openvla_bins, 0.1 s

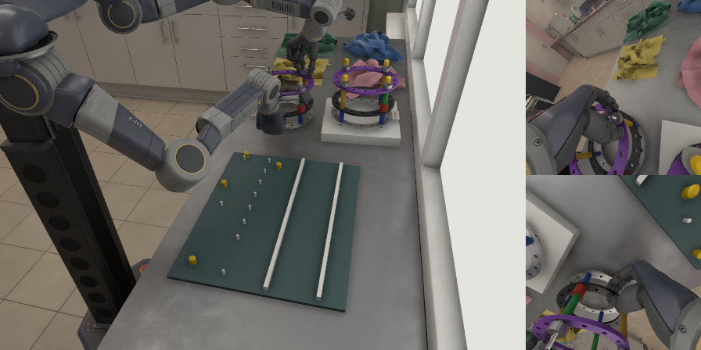R 54 -176 1176, 20 -34 92, -2 94 35, 0, tips 15 39 123, 23 54 125, 6 52 126, -10 43 56, -22 42 51. L 131 -328 1223, 5 79 62, 47 53 -71, 36, tips 15 -21 125, 23 -72 126, 6 -72 125, -10 -40 66, -21 -39 59. Base. Camera 641, -4 -79 -62

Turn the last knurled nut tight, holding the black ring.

128 128 128 128 128 128 0 128 128 128 128 128 128 128 128 128 128 128 128 128 128 128 128 128 128 128 128 128 95 128 128 128 128 128 128 128 128 128 128 128 128 128 128 128 128 128 128
